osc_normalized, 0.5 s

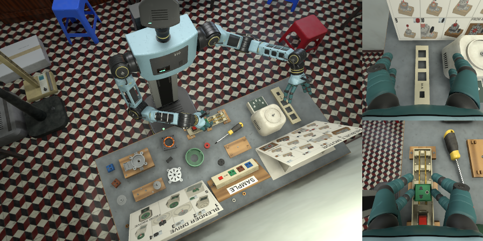R 401 96 872, 0 64 -77, 100 1 0, 34, tips 19 -25 131, 19 25 131, -19 25 131, -19 -25 131. L 498 593 957, 67 -1 -74, -2 -100 0, 112, tips 19 66 131, 19 -66 131, -19 -66 131, -19 66 131. Base. Camera 736 -203 2043, -32 13 -94, 41 91 -1

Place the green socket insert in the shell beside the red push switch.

[0.002, -0.001, -0.119, -0.001, 0.001, -0.014, 0.40, 0.000, 0.000, 0.000, 0.000, 0.000, 0.000, 0.000, 0.000, 0.000, 0.000, -0.004, 0.007, 0.000, 0.000, 0.000, 0.000, 0.000, 0.000, -1.00, 0.000, 0.000, 0.000, 0.000, 0.000, 0.000, 0.000, 0.000, 0.000, 0.000, 0.000, 0.000, 0.000, 0.000, 0.000]
